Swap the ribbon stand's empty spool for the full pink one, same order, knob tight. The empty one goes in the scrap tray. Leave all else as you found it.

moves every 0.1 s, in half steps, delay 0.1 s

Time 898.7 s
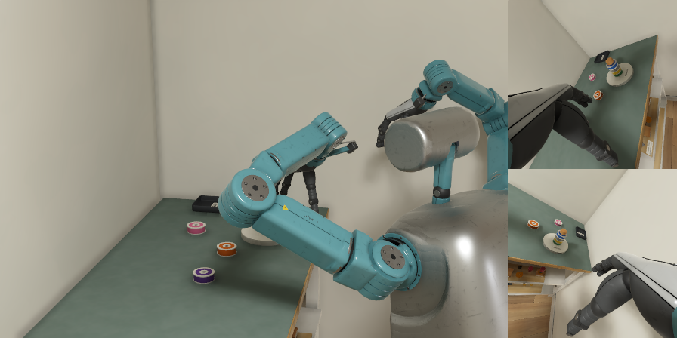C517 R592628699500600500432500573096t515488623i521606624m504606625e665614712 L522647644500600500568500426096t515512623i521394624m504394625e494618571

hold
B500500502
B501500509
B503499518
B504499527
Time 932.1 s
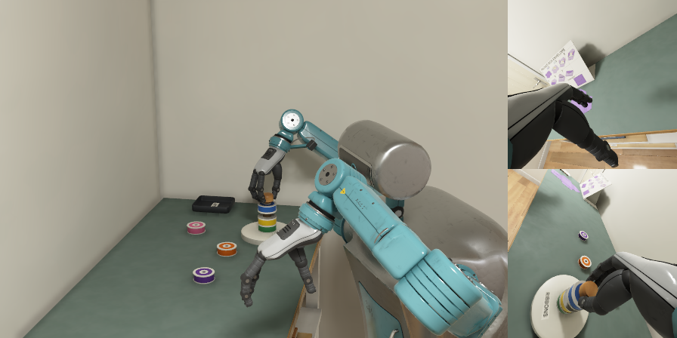C517 R505668718500600500439500421027t516525624i521567625m504567625e573654719 L509647529500600500596500529096t515512623i521394624m504394625e563618471

R500500500500398500500e441426503
R500500500500412500500e443438499
R500500497502428499500e455440492
R502500499502436499500e464426484
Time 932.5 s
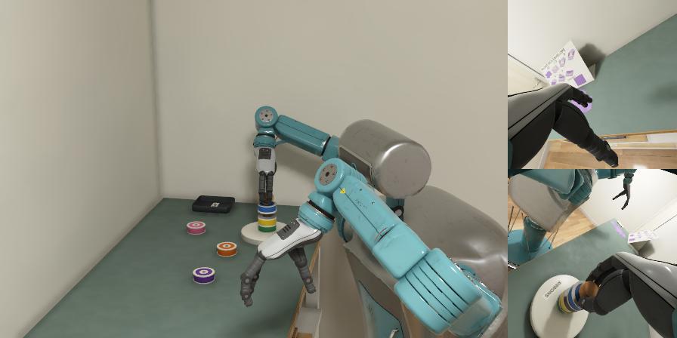C517 R506668718500600500501500400026t515525624i522566625m504567625e562640719 L509647528500600500596500529096t515512623i521394624m504394625e563619471

R500498500500436500500e464408474
R500496500500436500500e457400464
R500496500500434500500e454406456
R499496498501430502500e453420455
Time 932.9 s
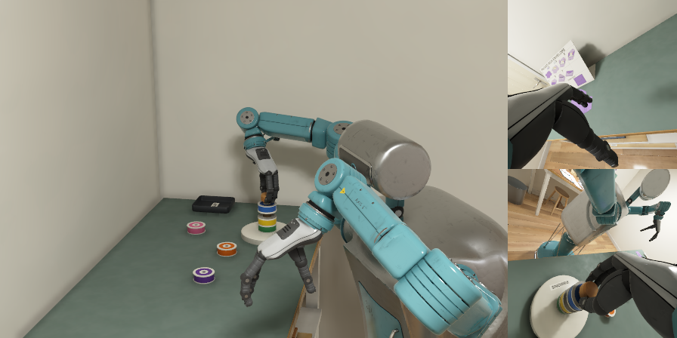C517 R506668718500600500545500411026t514525624i522566625m504567625e554621712 L509647529500600500596500529096t515512623i521394624m504394625e563618471

R499496498501426502500e457434457
R500496500500434500500t503520495e469454466
R500498500500454500500
R500498500501474502500e495488489
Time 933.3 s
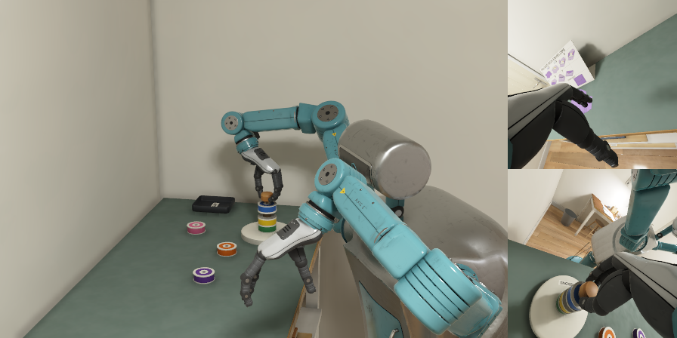C517 R506667718500600499581499442026t515525624i522566625m504567625e547612706 L509647528500600500596500529096t515512623i521394624m504394625e563618471

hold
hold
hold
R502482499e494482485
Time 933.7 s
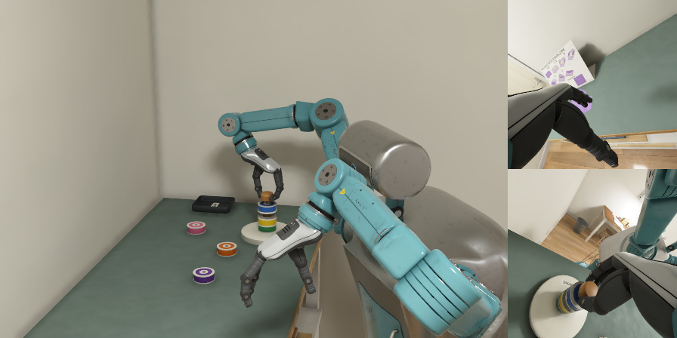C517 R505667718500600500585500448026t516525624i522566625m504567625e547611705 L509647528500600500596500529096t515512623i521394624m504394625e563619471

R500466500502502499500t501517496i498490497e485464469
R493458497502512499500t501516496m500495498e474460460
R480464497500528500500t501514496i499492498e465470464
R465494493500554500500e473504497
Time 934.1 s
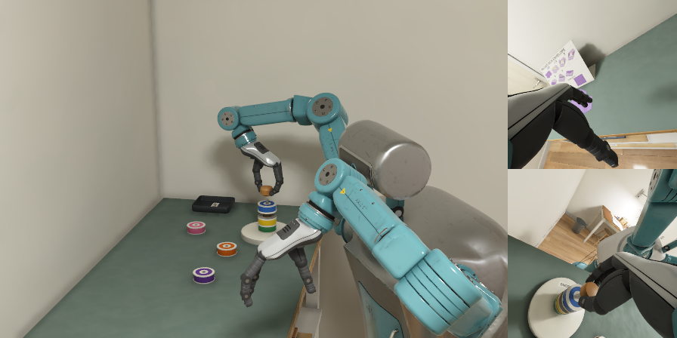C517 R505661718500600500582500443026t516525624i521565625m504567625e542604697 L509647528500600500596500529096t515512623i521394624m504394625e563619471

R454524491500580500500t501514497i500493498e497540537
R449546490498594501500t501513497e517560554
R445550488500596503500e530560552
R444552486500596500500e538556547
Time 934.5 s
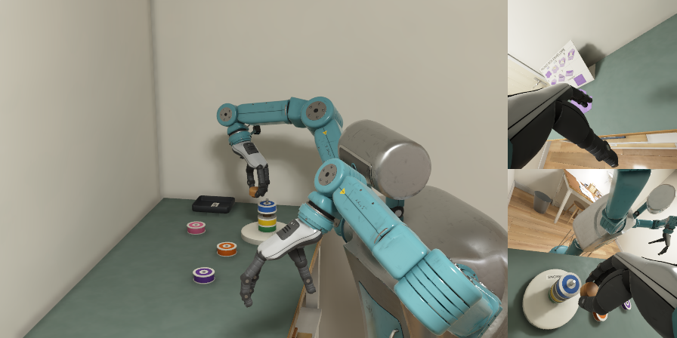C517 R495666716500600500538500408026t516525624i522566625m504567625e544614706 L509647529500600500596500529096t515512623i521394624m504394625e563619471

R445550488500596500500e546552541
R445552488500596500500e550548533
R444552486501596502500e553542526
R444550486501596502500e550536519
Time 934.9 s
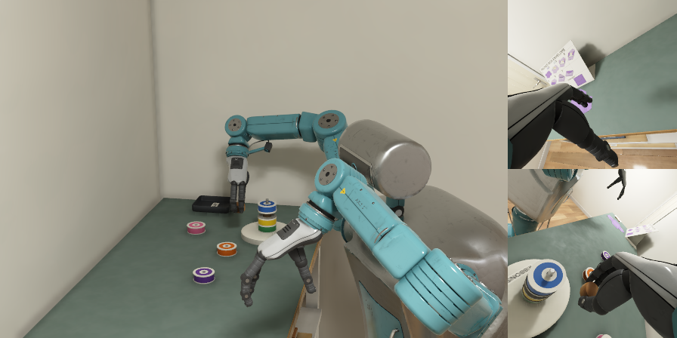C517 R483677713501600500471501404026t516525624i522566625m504567625e553624713 L509647528500600500596500529096t515512623i521394624m504394625e563618471

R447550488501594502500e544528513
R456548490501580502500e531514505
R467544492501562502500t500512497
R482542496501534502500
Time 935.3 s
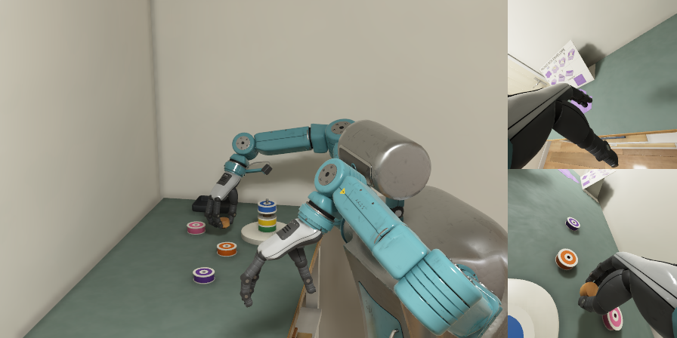C517 R473687710501600500421501439026t516525624i522566625m504567625e558627715 L509647528500600500596500529096t515512623i521394624m504394625e563619471

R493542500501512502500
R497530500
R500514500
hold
